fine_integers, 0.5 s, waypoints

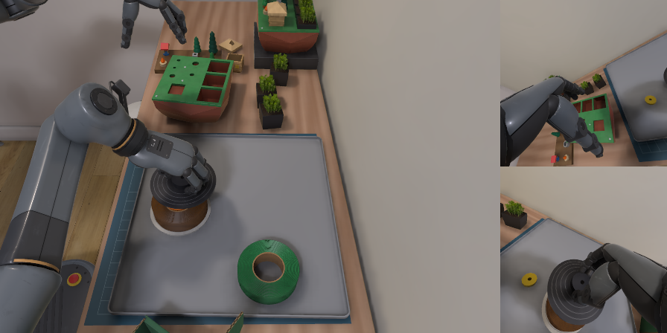R 572 -78 116, 8 16 -98, 91 -42 0, 36, tips 16 19 123, 26 71 124, 6 72 124, -14 65 121. L 571 197 251, 0 0 -100, -100 0 0, 96, tips 17 13 122, 29 -106 123, 6 -107 125, -18 -107 121. Camera 565 -545 670, 19 62 -76, 96 -28 2
57208,-7796,11601,-25628,-16390,-2280,3627,1631,1853,12329,2568,7051,12430,560,7211,12436,-1416,6465,12076,57092,19729,25075,22201,-22202,-6,9600,1695,1268,12195,2906,-10599,12348,560,-10691,12459,-1799,-10701,12099

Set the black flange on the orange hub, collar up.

55499,-7925,10729,-25587,-16367,-2104,2185,2031,3753,11929,2473,5808,12130,560,6455,12229,-1443,6458,12079,57117,19733,25060,22211,-22204,-9,9600,1696,1268,12195,2906,-10599,12348,560,-10691,12459,-1799,-10702,12099
